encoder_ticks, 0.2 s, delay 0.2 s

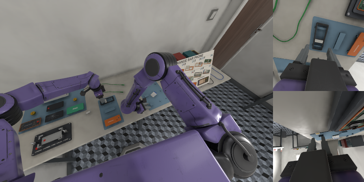R joints 112 -11 27 104 -50 -86 21, 397 -198 884, 9 -76 -64, 99 12 0, 21. L joints 101 25 56 83 84 75 129, 551 125 927, 0 0 -100, -99 -13 0, 62. Torso joints 825. Base. Head -17 54. Camera 119 -21 1531, 56 -17 -81, -29 -96 0
3323,1917,2353,3229,1474,1068,2282,21,3201,2327,2690,2995,3004,2899,3512,62,825,0,0,2048,1853,2667

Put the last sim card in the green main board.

3278,1919,2347,3201,1448,1062,2297,21,3200,2327,2690,2993,3004,2898,3513,62,827,0,0,2048,1853,2667
